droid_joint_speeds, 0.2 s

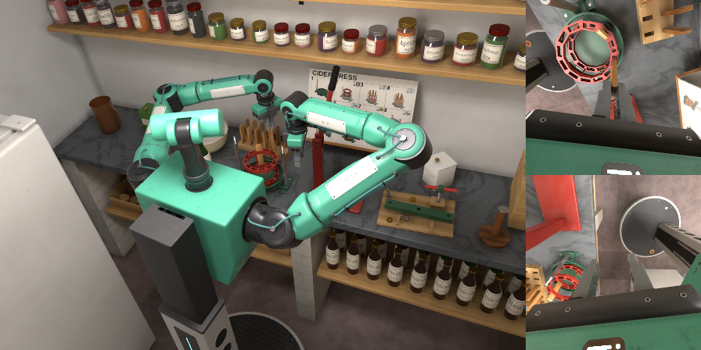R joints 132 43 -102 128 -55 86 -27, 380 -144 360, -1 0 -100, -95 -31 1, 42. L joints 97 30 -87 94 97 -96 130, 607 110 259, 0 0 -100, 91 -41 0, 8. Torso joints 701. Base. Camera -611 -712 1341, 60 44 -67, 50 -86 -11

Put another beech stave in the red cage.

[0.00, 0.00, 0.00, 0.00, 0.00, 0.00, 0.00, 0.62, -0.01, 0.00, -0.01, 0.00, -0.01, 0.00, 0.04, 1.00, 0.000, 0.000, 0.000, 0.00]
